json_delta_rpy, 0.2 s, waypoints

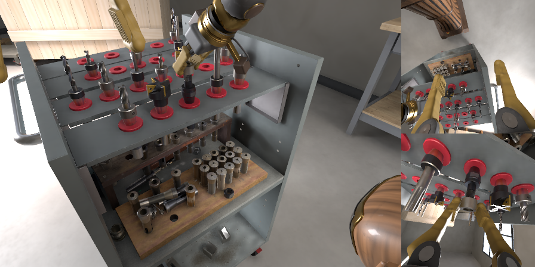R 596 -59 446, 68 10 -73, -14 99 0, 30. L 392 184 584, -3 0 -100, 0 100 0, 100. Camera 152 210 654, 65 -44 -62, -57 -82 -2

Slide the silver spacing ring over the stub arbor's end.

{"right": {"position": {"x": 0.3, "y": 0.0, "z": -12.0}, "grip": 0.00}, "left": {"position": {"x": 0.1, "y": -0.2, "z": -0.2}, "rotation": {"roll": 0.0, "pitch": -0.1, "yaw": 0.0}}}
